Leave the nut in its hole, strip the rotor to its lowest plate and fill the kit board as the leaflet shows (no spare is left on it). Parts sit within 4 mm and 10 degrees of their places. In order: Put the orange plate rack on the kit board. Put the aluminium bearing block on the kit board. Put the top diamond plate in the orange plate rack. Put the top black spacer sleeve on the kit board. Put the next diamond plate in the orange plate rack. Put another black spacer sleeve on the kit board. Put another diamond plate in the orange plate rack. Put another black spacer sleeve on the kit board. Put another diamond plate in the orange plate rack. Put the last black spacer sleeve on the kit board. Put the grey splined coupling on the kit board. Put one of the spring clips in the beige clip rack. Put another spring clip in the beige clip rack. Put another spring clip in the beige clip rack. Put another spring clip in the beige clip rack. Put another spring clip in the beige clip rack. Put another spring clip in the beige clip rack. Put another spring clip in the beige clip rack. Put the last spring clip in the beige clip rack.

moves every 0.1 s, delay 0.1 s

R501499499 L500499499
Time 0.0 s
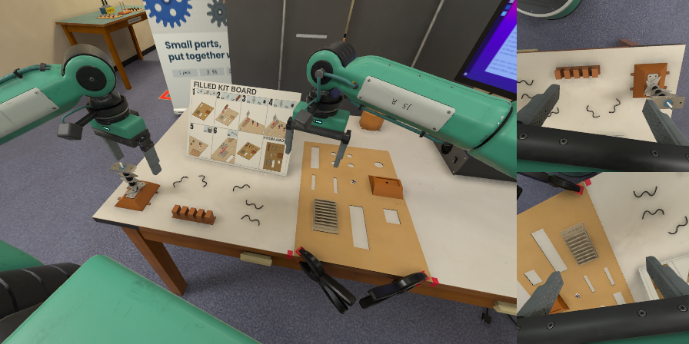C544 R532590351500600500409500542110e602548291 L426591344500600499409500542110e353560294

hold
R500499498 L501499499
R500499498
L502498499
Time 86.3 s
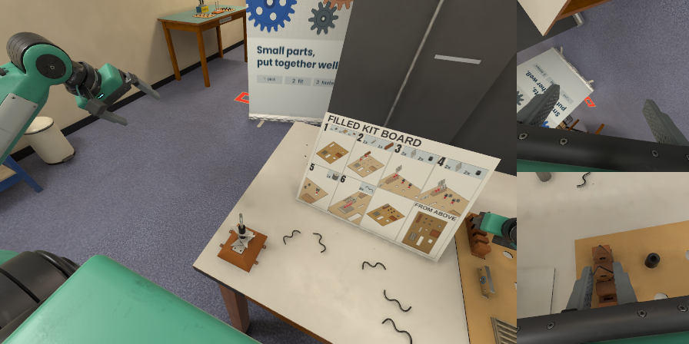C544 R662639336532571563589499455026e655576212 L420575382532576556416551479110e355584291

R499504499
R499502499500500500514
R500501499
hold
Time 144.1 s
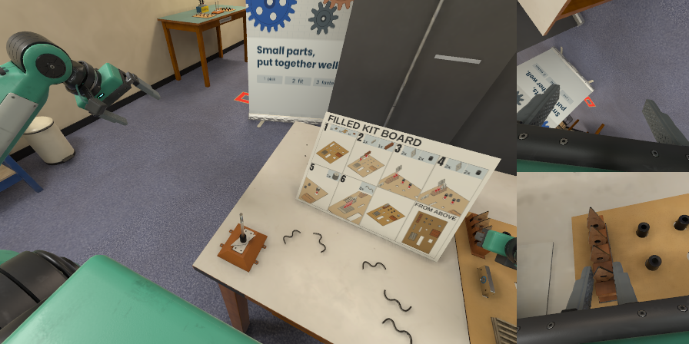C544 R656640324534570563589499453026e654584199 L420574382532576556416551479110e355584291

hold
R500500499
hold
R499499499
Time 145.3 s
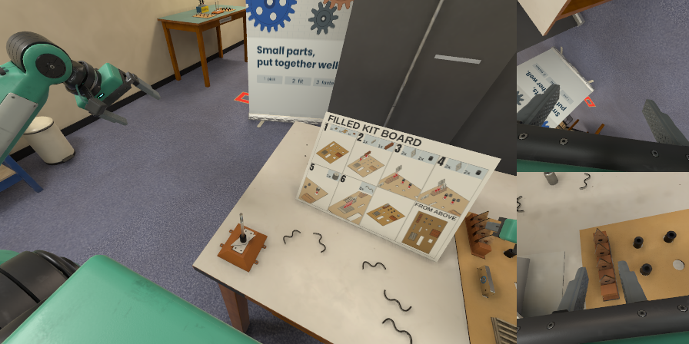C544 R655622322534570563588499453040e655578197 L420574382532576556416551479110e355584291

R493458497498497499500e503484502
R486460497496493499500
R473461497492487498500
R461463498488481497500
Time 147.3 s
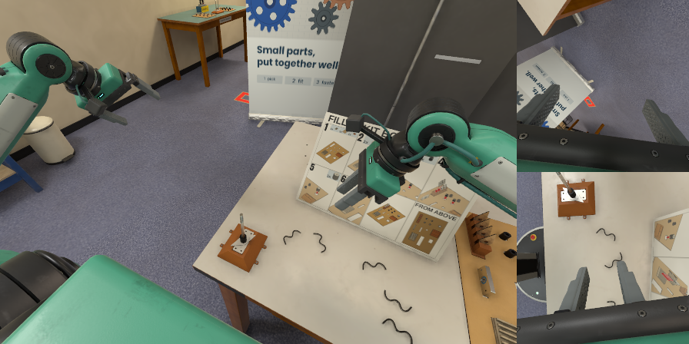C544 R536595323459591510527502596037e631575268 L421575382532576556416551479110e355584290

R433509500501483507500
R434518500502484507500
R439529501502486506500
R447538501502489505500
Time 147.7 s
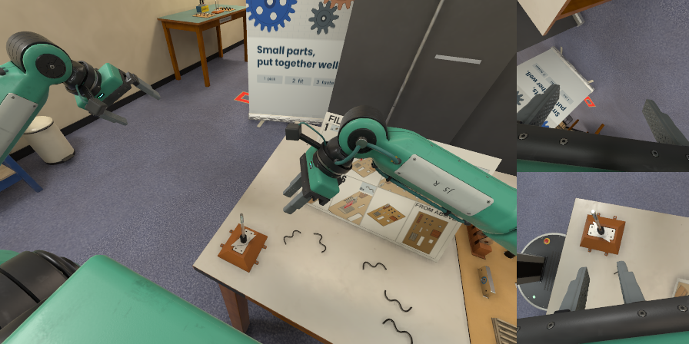C544 R509603324451587500503501600037e614582281 L421575382532576556416551479110e355584290

R458544501501493504500
R471546500501495503500
R485541500
R495534499
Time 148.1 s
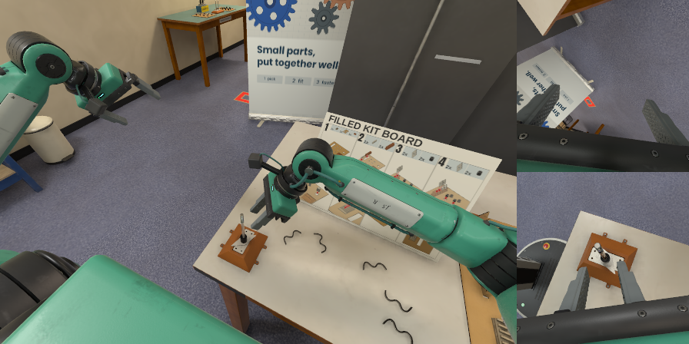C544 R495621324447585496494501600037e604594283 L421575381532576556416551479110e355584290

R500522499
R501513499
R501506499
hold
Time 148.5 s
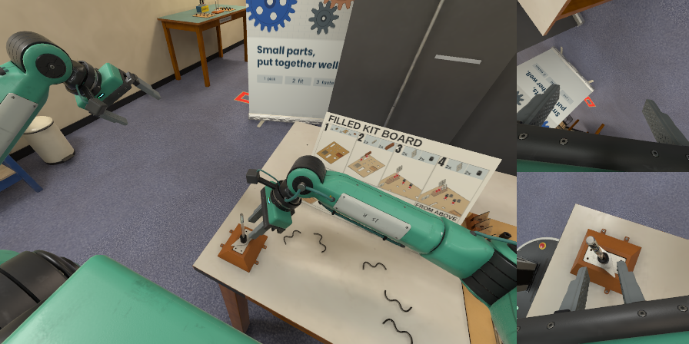C544 R495628324447585497494500600037e604597281 L421575382532576556416551479110e355584290

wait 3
R501499499
hold
R501499499
hold
hold
R499503498
R496507498
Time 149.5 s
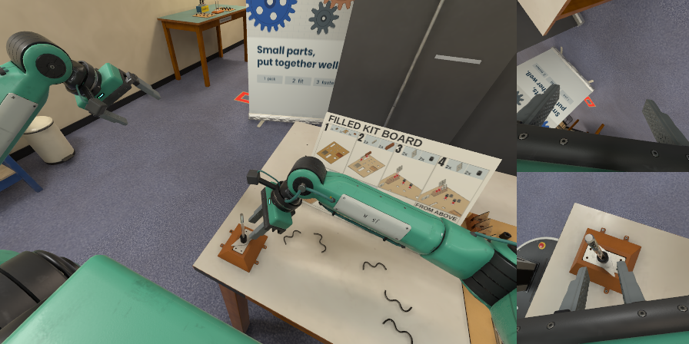C544 R495629324447585497494500600037e604597281 L421575382532576556416551479110e355584290

R493513498
R490516498
R489518498
R490516498
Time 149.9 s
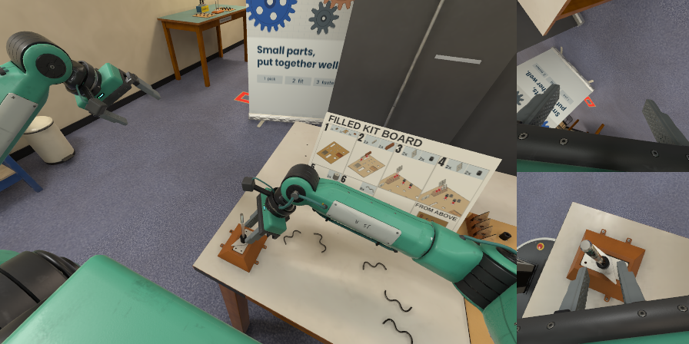C544 R491635324447585497494500600037e601601281 L421575382532576556416551479110e355584290

R493512498
R495507499
R498503499
hold
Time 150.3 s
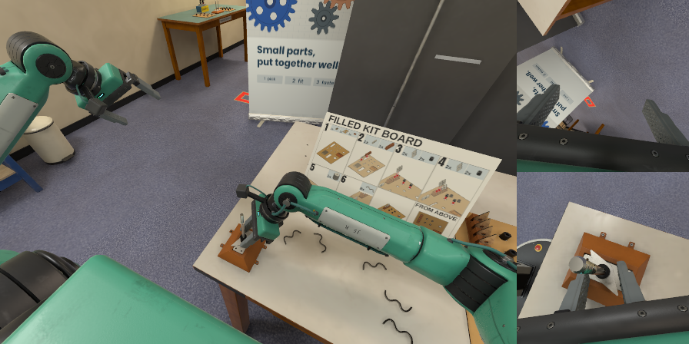C544 R489639324447585497494500600037e599603281 L421575382532576556416551479110e355584290

hold
R500499499500500500463
hold
hold
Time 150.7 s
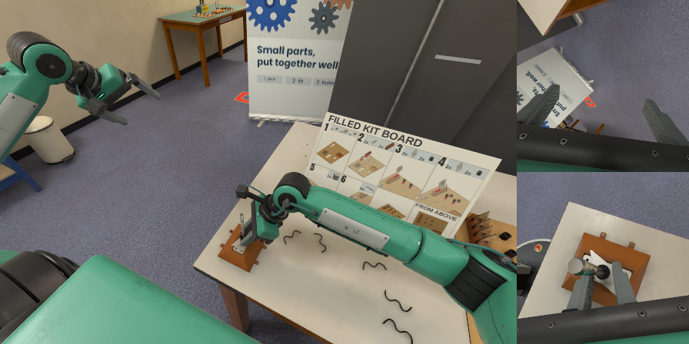C544 R489639324447585497494500600018e599603281 L421575382532576556416551479110e355584290

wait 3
R501495499
R501490499
R501482499
R500475498
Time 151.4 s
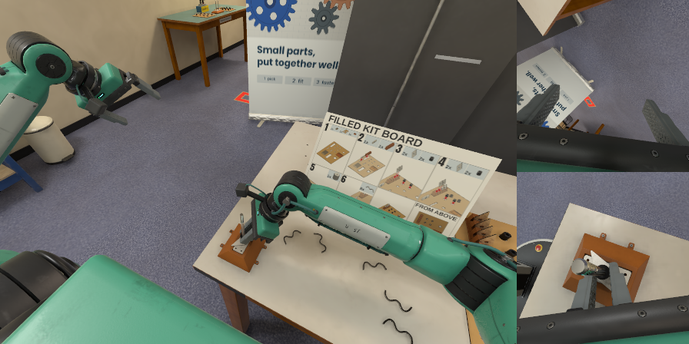C544 R489637324447585497494500600018e599601282 L421575382532576556416551479110e355584290

R500467498
R500462498
R501459499
R501459499
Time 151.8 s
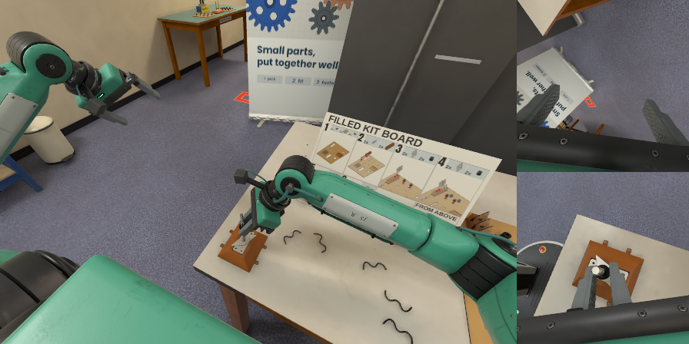C544 R489623324447585497494500600018e599593285 L421575382532576556416551479110e355584290

R501461499
R501465498
R505473498499502499500
R513480498498507497500
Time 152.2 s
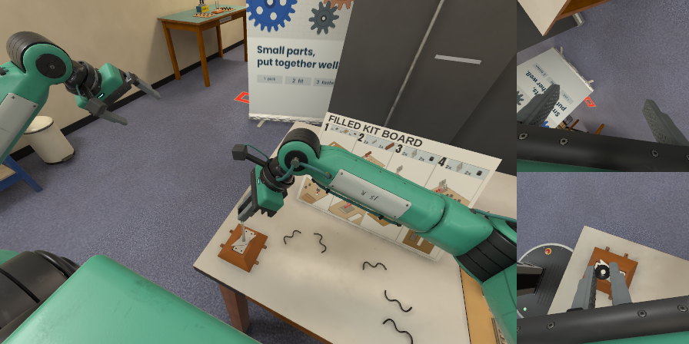C544 R489607324447585497495500600018e600585288 L421575382532576556416551479110e355584290

R527490498496514495500
R541496497494522492500
R556499496493530490500
R566500495493535489500
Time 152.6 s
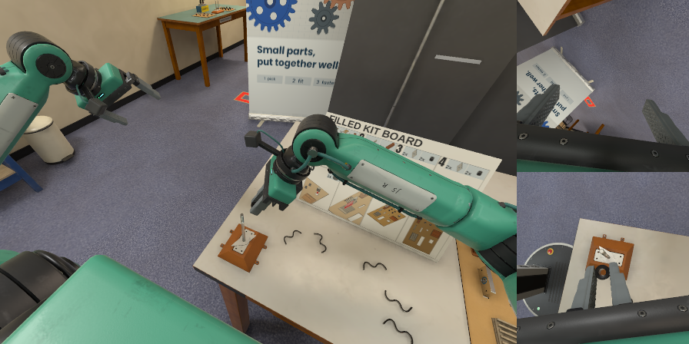C544 R502604323455589503520507598018e611580284 L421575381532576556416551479110e355584290

R571501496494538490500
R572501495496538491500
R572501495497537492500
R572500495499536494500
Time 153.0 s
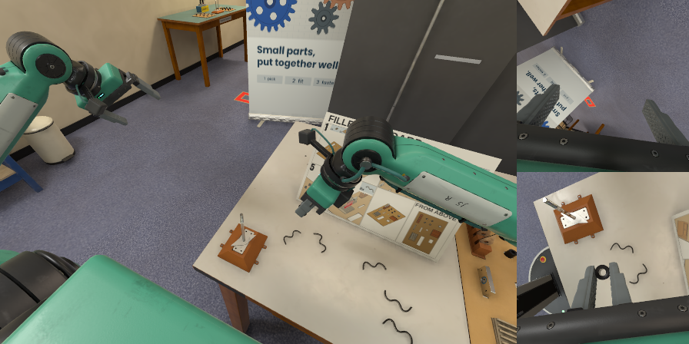C544 R532604322473595516569507572018e629574270 L421575382532576556416551479110e355584290

R572500496500536495500
R572500495501535496500
R572499495502533496500
R572499494503532497500
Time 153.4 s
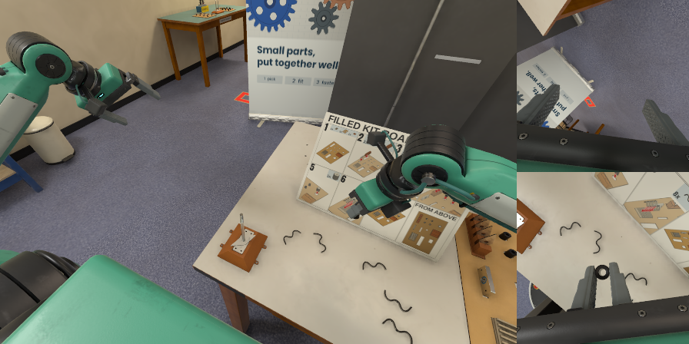C544 R562604320490596527596502528018e643572252 L421575382532576556416551479110e355584290

R571499494504531497500
R571500494504529498500
R571499494504527498500
R572499494505526498500
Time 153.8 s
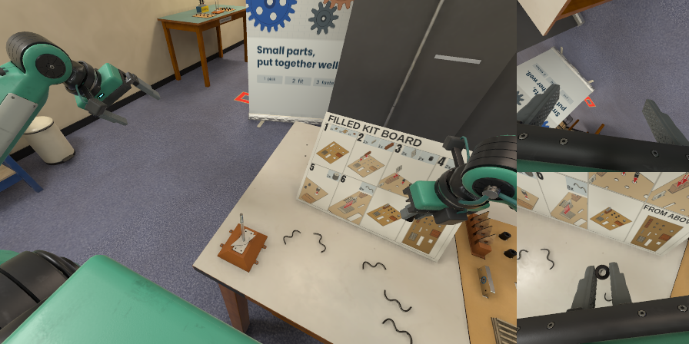C544 R592604318506594533599499485018e652571232 L420575382532576556416551479110e355584291

R572499494505525498500
R572499494505523498500e509494462
R571500494505521498500e507492465
R570501493505520497500
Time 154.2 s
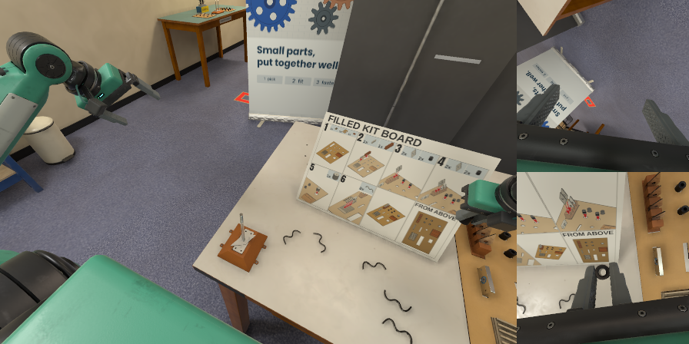C544 R622604316520592534587499451018e656569215 L420574382532576556416551479110e355584291

R570507493505519497500
R570515493505517497500
R570525493504515497500
R570533493504514497500
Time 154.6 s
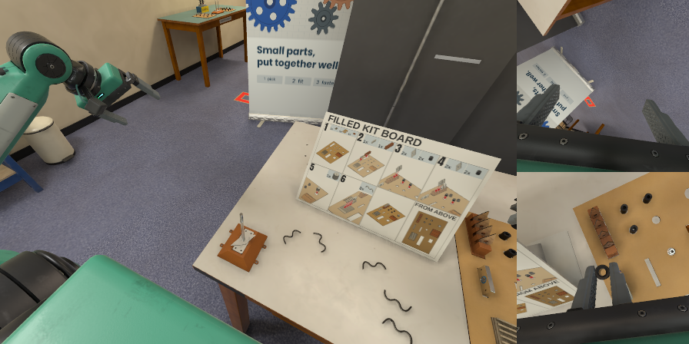C544 R652608313533588533571500430018e657570204 L420574382532576556416551479110e355584291

R568539493503513497500
R564542494502511497500
R553543495502508497500e499508501
R539542496502505497500
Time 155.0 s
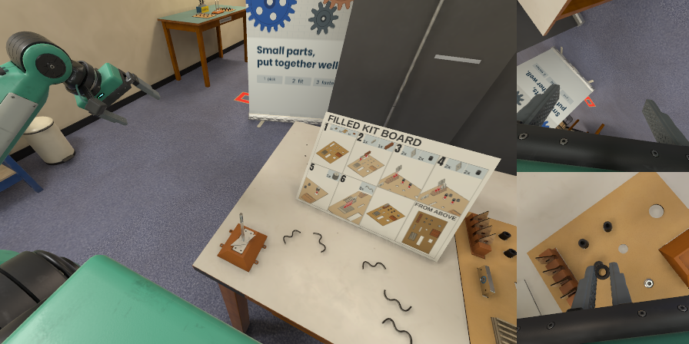C544 R680625311541586530558500418018e656573201 L420574382532576556416551479110e354584291

R524537497501503498500
R511531498
R502521500
R500512500
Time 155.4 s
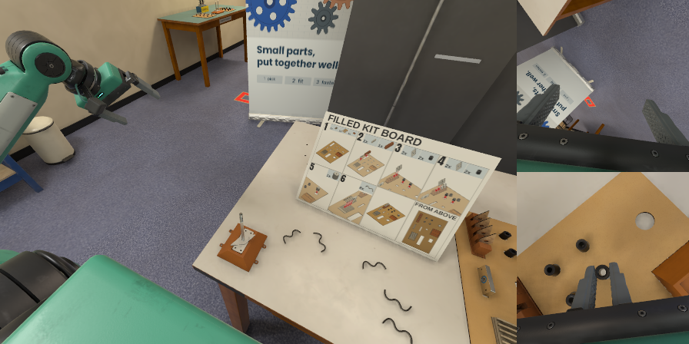C544 R689640310544585529555500416018e656577203 L420574382532576556416551479110e354584291

R499505500
hold
hold
hold
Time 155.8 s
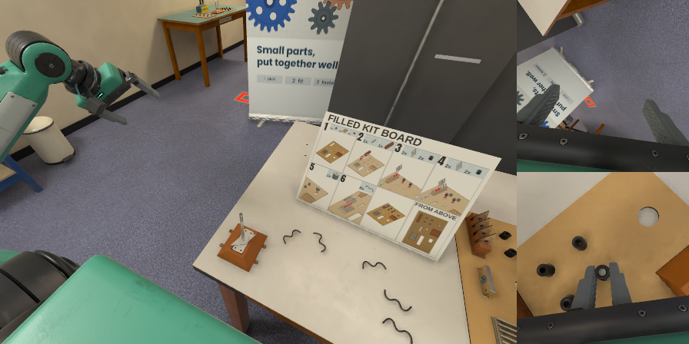C544 R689642310544585529555500416018e656577203 L420574382532576556416551479110e354584291

hold
hold
R499499500
hold
hold
R499499499
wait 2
R500501499
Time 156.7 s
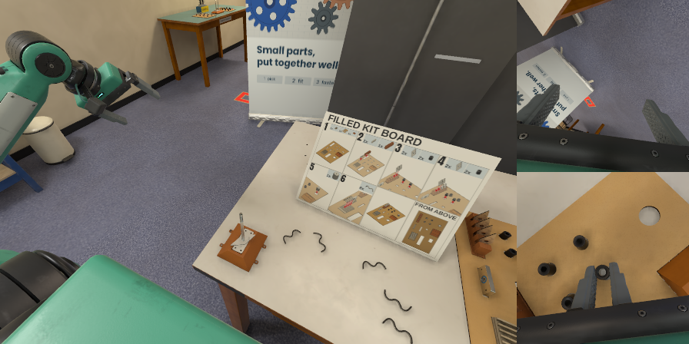C544 R689642310544585529555500416018e656577203 L420574382532576556416551479110e354584291

R500503499
R499505499
R499505499
R500504499
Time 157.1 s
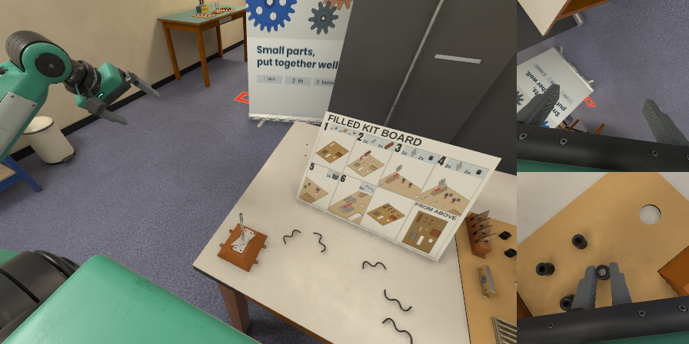C544 R689644310544585529555500416018e655578203 L420574382532576556416551479110e354584291

R500503499
R500504499
R500505499
R500505499
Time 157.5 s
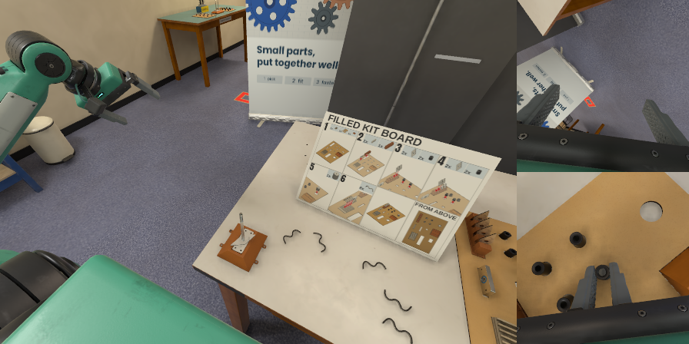C544 R689646310544585529555500416018e655579203 L420574382532576556416551479110e354584291

R499503499
hold
hold
hold
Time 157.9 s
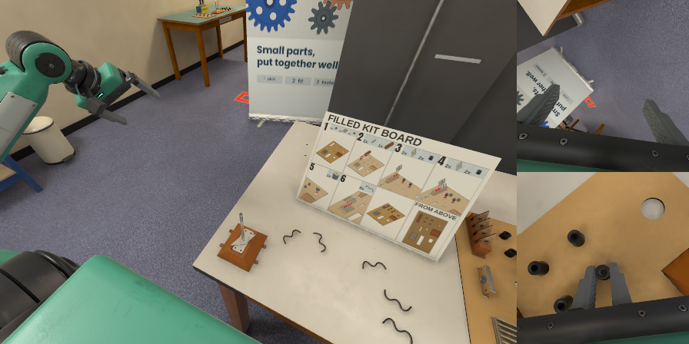C544 R689647310544585529555500416018e655579204 L420574382532576556416551479110e354584291

R500499499500500500514
hold
hold
hold
R500497499
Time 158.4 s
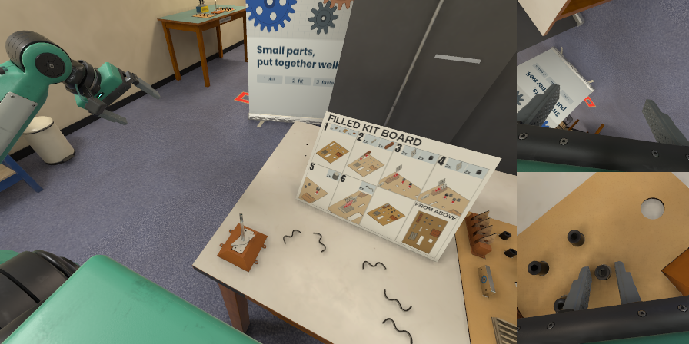C544 R689647310544585529555500416032e655579204 L420574382532576556416551479110e354584291

R499494499
R499487499
R498479498
R493471498501502502500
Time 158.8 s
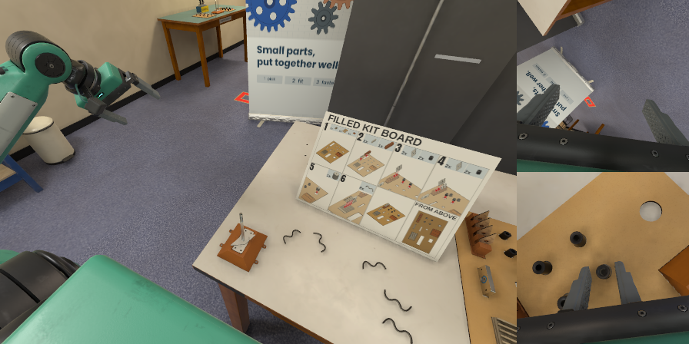C544 R688642310544585529555500416032e655578203 L420574382532576556416551479110e354584291

R483465497502504505500
R470462495503508510500
R457461493505512516500
R445465493505516521523e501490495
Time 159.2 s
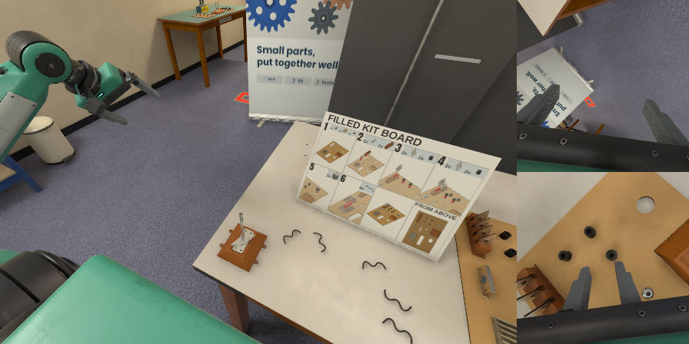C544 R677627308535589529545511411032e656573199 L420574382532576556416551479110e354584291

R435471492505520524500e501492498
R430480492504522525500e501495500
R429488492502523525500
R429493493501523524500
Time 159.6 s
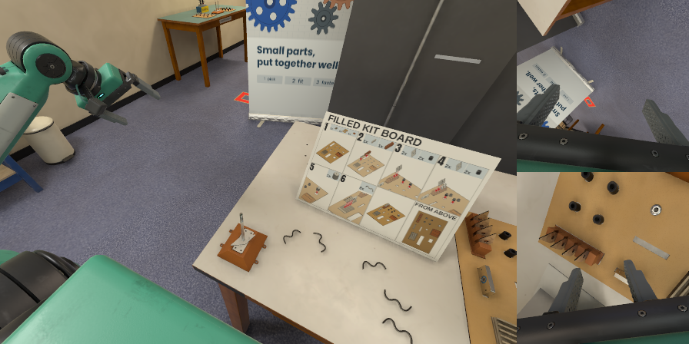C544 R649618305512595528509527404055e657571198 L420574382532576556416551479110e355584291

R429497493499524523500
R429500492498525523500
R430500492496525522500
R431500492495525520500
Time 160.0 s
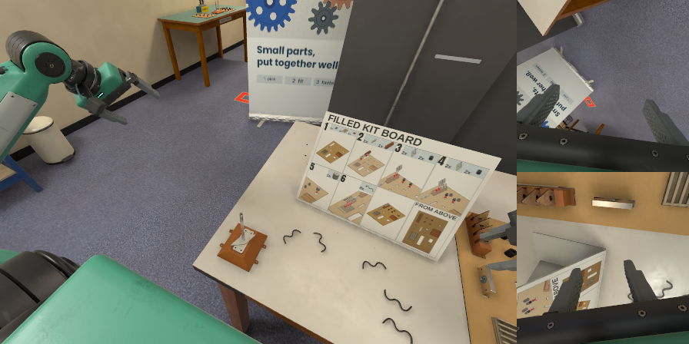C544 R620617303491596526467521408055e656574202 L420574382532576556416551479110e355584291

R434500493494523519500
R444500494495520516500
R455501495495516512500
R469504496496511508500e498505511
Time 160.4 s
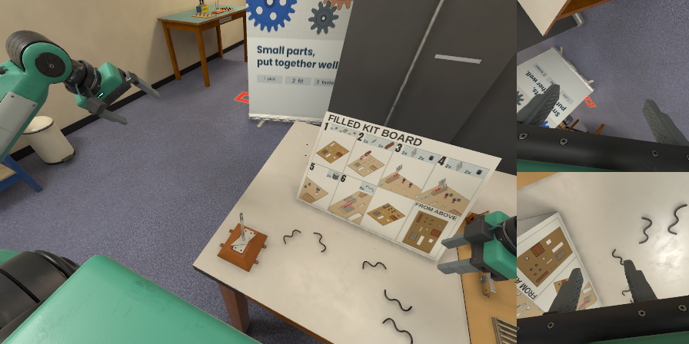C544 R596618300477595523438505421055e655579208 L420574382532576556416551479110e355584291

R483507497498506505500
R493507498
R498506499500501501500
R500504500
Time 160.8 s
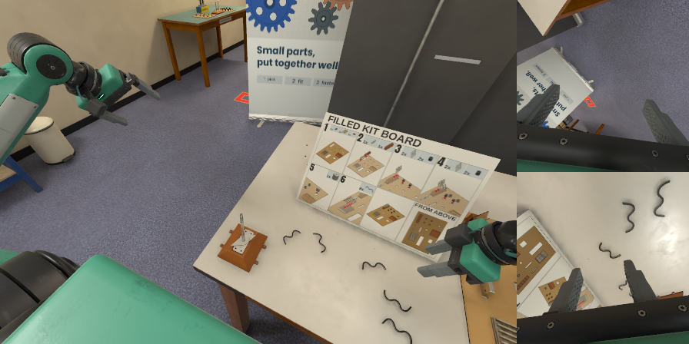C544 R591621300475594523434500425055e655581209 L420575382532576556416551479110e355584291

hold
R500500499
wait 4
R501499498
hold
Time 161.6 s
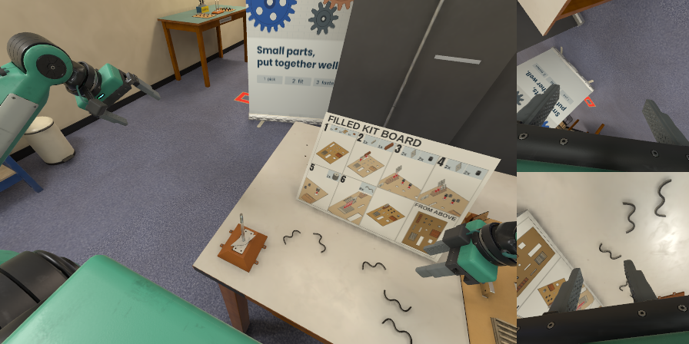C544 R591622300474594523434500425055e655581209 L420575382532576556416551479110e355584291

hold
R500500499
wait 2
B506497497
B516493491
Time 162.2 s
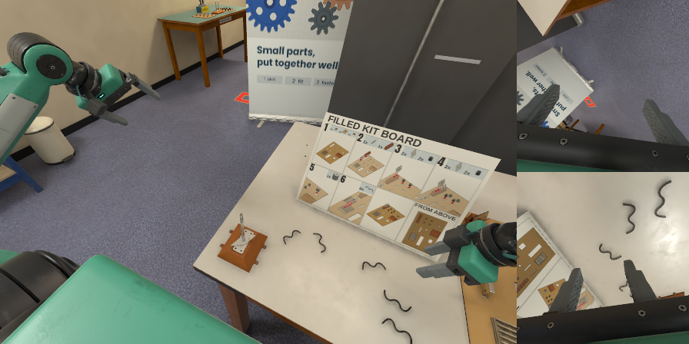C544 R592622300475594523434500425055e655581210 L421575382532576556416551479110e355584291

B527488485
B537483479
B545478474
B552474469
